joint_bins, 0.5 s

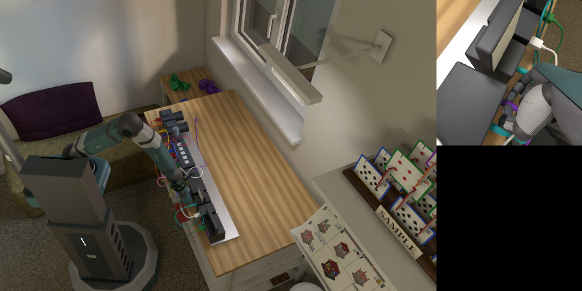R joints 89 46 114 7 80, 107 -486 826, 59 -7 -80, -78 -29 -55, 0, tips 16 34 106, 19 54 108, 7 45 63. Torso joints 679. Base. Camera -877 -633 2351, 66 1 -75, 5 -100 4

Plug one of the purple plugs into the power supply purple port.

127 130 125 130 128 1 128 129 127 127 128 130 128 128 128 128 128 128 128
